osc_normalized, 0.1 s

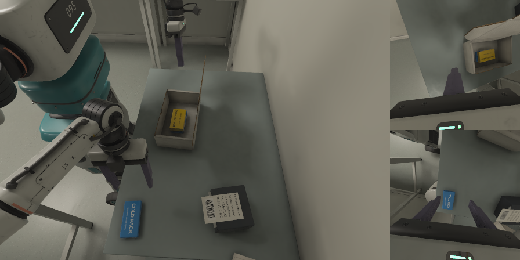R 288 -337 123, 3 -24 -97, 100 6 2, 89. L 396 185 138, 7 -32 -95, -10 -95 31, 0. Base. Camera 474 -518 703, -1 54 -84, 100 3 0

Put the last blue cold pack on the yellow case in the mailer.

[-0.039, -0.115, -0.075, -0.035, 0.002, 0.003, -0.40, 0.000, 0.000, 0.000, 0.000, 0.000, 0.000, 1.00, 0.000, 0.000, 0.000]
